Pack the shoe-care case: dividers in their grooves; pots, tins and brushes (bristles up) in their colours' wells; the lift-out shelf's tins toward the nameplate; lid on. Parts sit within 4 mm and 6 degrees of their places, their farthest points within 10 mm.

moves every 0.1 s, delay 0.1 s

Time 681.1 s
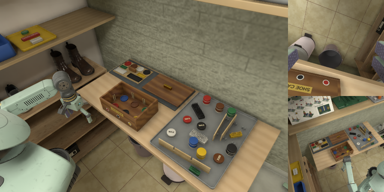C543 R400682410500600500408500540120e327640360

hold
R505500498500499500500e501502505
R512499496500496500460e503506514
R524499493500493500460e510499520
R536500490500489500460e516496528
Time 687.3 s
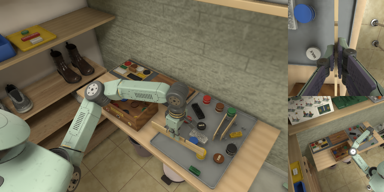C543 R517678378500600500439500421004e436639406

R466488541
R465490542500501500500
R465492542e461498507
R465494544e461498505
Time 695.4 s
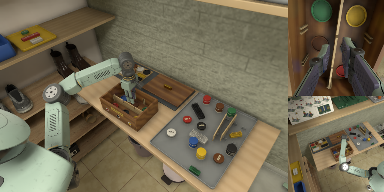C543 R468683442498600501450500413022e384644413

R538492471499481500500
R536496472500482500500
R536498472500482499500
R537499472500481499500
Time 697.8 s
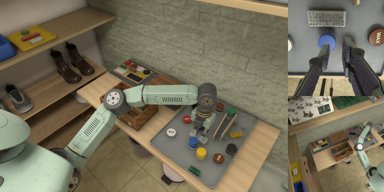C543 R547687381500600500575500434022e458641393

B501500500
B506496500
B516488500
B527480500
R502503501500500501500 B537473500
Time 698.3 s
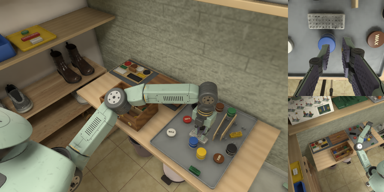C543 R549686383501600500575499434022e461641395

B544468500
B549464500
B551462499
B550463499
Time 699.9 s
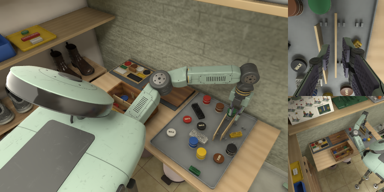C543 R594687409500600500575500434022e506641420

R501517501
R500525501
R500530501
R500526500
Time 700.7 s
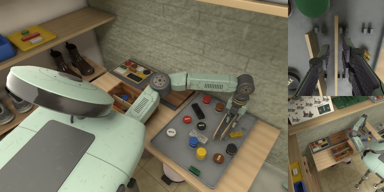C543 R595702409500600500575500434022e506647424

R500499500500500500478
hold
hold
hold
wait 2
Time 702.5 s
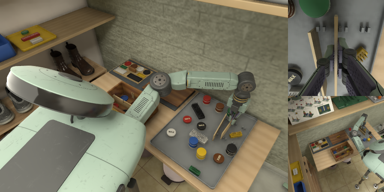C543 R595697409500600500575500434004e506645423

R484458505
R468466510
R457477514500499500500e461490522
R451486515e457499527
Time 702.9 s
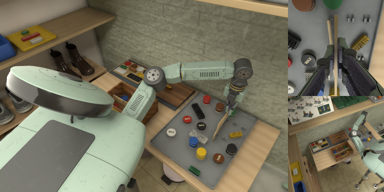C543 R586681412501600500575500434004e499637424

R448492517e453500525
R449493517e452497520
R448494516
R448495516
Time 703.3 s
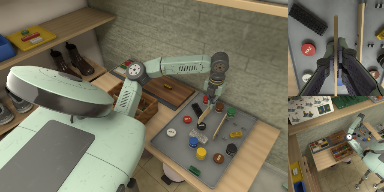C543 R564677419501600500575499434004e479636434

R447495517
R448495517500499501500
R447495517
R447495517
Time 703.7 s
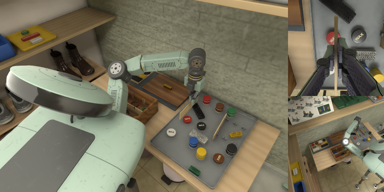C543 R542674425501600501576500435004e458635438

R447495517499499501500e451508501
R447495516
R448496516e451504492
R448496516e450502487
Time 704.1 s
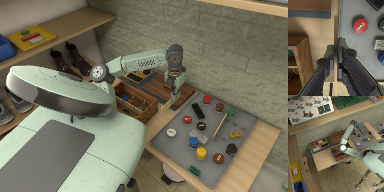C543 R520672432501600500576499435004e436638438

R448495517e453507487
R448495517e456511487
R448496517e458511485
R447496516500499501500e457504478
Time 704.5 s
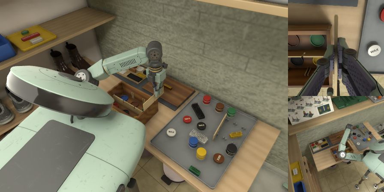C543 R498670439501600500576499435004e415640433

R448496516e458494469
R451498516e463497470
R462509513e471504478
R476519508e479501481
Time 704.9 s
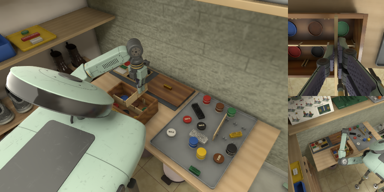C543 R476669446501600500577500436004e397641421

R488520504e487499487
R496513501e494501495
R500507500
hold
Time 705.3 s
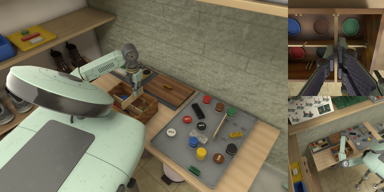C543 R472676447500600500577500436004e391642416

hold
hold
R499502499500500499500
R498505499
R499510499500500499500
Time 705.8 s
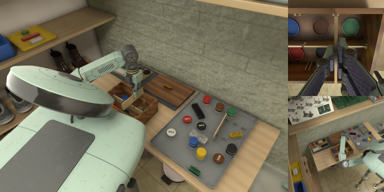C543 R471677447501600500577500436004e391642416

R500514500
R500519500501500499500
R500521500
R500518499
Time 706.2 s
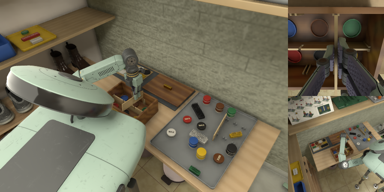C543 R471683447501600500577499436004e389645416

R500513500
R500507500
hold
hold
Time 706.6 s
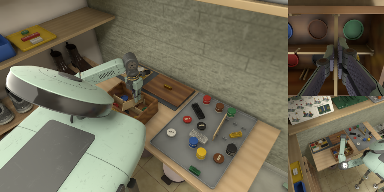C543 R471688447501600500577499436004e388648416

hold
R500495500
R500488499
R500478500500500500500
R501470502499500501500
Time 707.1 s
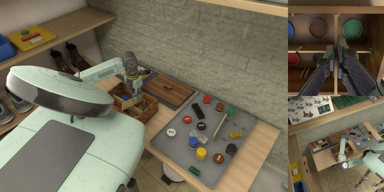C543 R471684447502600501577499436004e388647416

R503470504
R505474505500500501500
R506486507500500501500
R507495509
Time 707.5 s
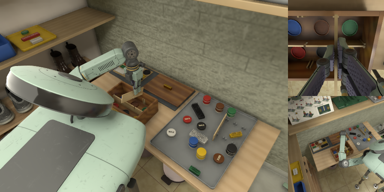C543 R473673449501600500577500436004e392641416

R506501507
R504504504
R501506501
R499507499
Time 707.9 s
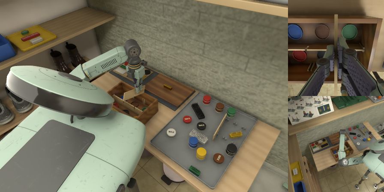C543 R475673451500600500577500436004e395640418

R497508497
R496511496
R496512496
R496512496
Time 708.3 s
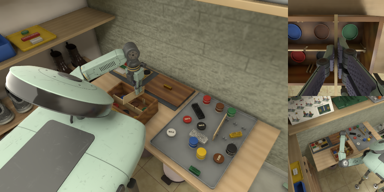C543 R474675450501600501577500436004e393641417

R497511497
R498510498
hold
hold
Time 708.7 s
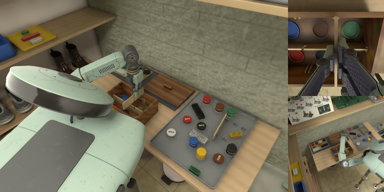C543 R472678448501600501577500436004e391643417

R500499501
R500495500
R499494498
R497496496
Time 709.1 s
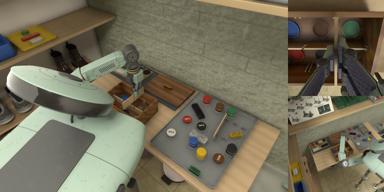C543 R472677448500600500577500436004e392642417

hold
hold
hold
R499503499
R499507499500500499500
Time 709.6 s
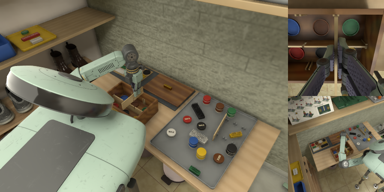C543 R472677448500600500577500436004e391642416

R500511500
R500513500
R501518500501500500500
R500522500
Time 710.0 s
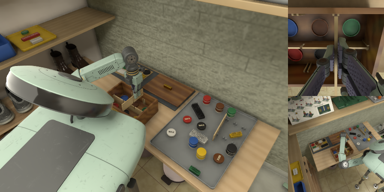C543 R471681447501600499577499436004e390644416

R500519500
R500514500
hold
R500504501
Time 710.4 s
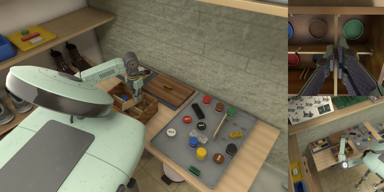C543 R471688447500600500577500436004e389647416

hold
hold
R499495499
R498488497
R499478498500500500500
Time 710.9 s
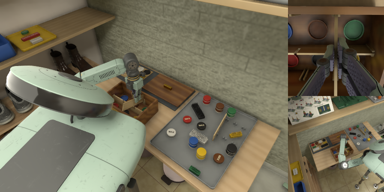C543 R471688447501600500577499436004e388647416

R501471501
R503471504499500501500
R504475505
R506485507
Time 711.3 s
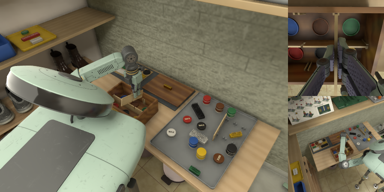C543 R471677447501600500577500436004e391642416

R507495508
R506501507
R504504505
R501506501
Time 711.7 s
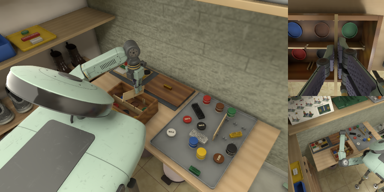C543 R474673450500600500577500436004e394639418

R499507499
R498508497
R497512496
R496513496
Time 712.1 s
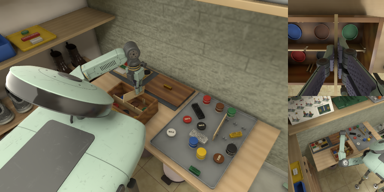C543 R474675450501600501577500436004e393641418

R497512497
R498511498
R499509499
R499506499
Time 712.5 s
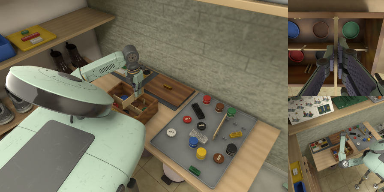C543 R473678448501600501577500436004e391642417

hold
R499499500
R499494499
R498493498
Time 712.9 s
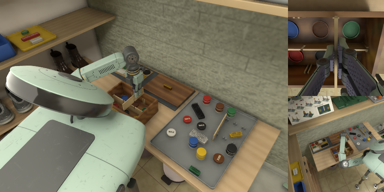C543 R472679448501600500577500436004e391643416

R497495497
R498499497
R499502499
R500503500
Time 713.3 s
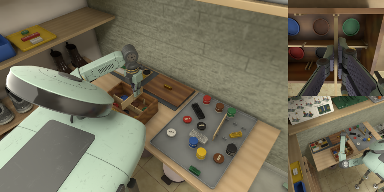C543 R471677447500600500577500436004e391642416

R500503500
hold
hold
hold
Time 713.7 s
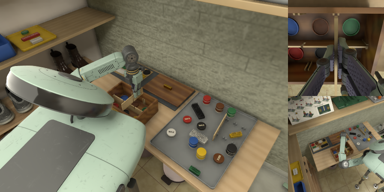C543 R471678447500600500577500436004e390642416

R501500501
R502501502
hold
R501502501
R500505500
